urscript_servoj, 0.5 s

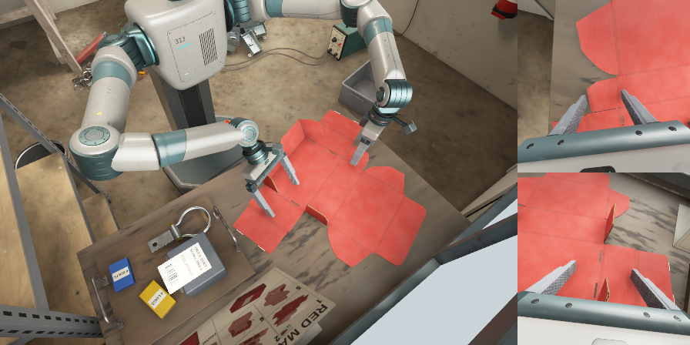R joints 101 32 -107 111 -120 64 -104, 696 -93 19, 56 14 -82, 23 -97 0, 128. L joints 106 27 -116 69 113 -76 49, 743 222 22, 1 -7 -100, 23 -97 7, 80. Torso joints 528. Base. Camera 940 -400 811, -39 33 -86, 64 77 0
servoj([1.7620, 0.5600, -1.8606, 1.9416, -2.1005, 1.1185, -1.8156]) # right
rq_move(0) # right
servoj([1.8499, 0.4780, -2.0260, 1.2002, 1.9764, -1.3215, 0.8465]) # left
rq_move(96) # left
set_torso([0.528])
set_base([0.000, 0.000, 0.0000])

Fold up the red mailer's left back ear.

servoj([1.7443, 0.5499, -1.8705, 1.9202, -2.0927, 1.1082, -1.8256]) # right
servoj([1.8463, 0.4498, -2.0473, 1.1511, 1.9881, -1.3201, 0.8214]) # left
rq_move(83) # left
set_torso([0.526])
set_base([0.000, 0.000, 0.0004])
